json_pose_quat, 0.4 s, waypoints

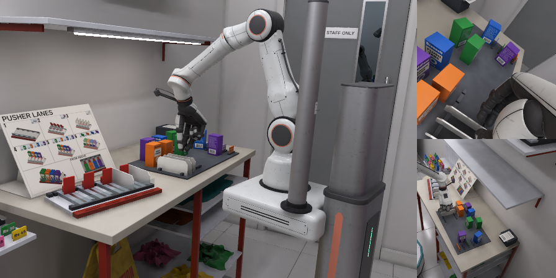R 576 -57 112, -4 22 -98, 18 -96 -22, 13, tips 21 50 177, 34 83 178, 9 84 178, -14 57 94, -30 55 84. Base. Camera -508 1142 513, 61 -76 -22, -78 -63 5
{"arm": {"position": [0.576, -0.057, 0.112], "rotation": [0.110, -0.990, -0.093, 0.009], "gripper": 0.013, "thumb": [0.021, 0.050, 0.177], "index": [0.034, 0.083, 0.178], "middle": [0.009, 0.084, 0.178], "ring": [-0.014, 0.057, 0.094], "little": [-0.030, 0.055, 0.084]}, "base": [0.000, 0.000, 0.000]}

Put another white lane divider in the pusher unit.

{"arm": {"position": [0.577, -0.066, 0.106], "rotation": [0.103, -0.990, -0.092, 0.007], "index": [0.034, 0.084, 0.178], "ring": [-0.014, 0.057, 0.093]}}
